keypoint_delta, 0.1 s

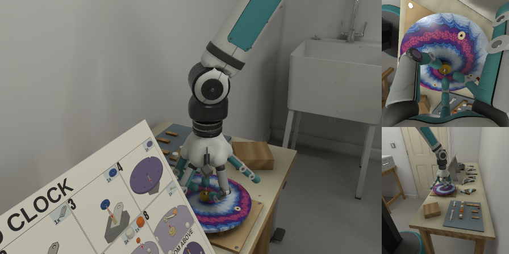R 35 469 644, 0 100 0, -55 0 83, 33, tips 0 -25 133, 112 -37 130, 14 20 133, -14 20 133, -113 -37 129. Base. Camera 524, 0 43 90, 100 -1 0

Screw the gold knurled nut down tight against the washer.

R501473500497500504502500496t500500500i501500499m499499500r501499500l500500500 B500500500
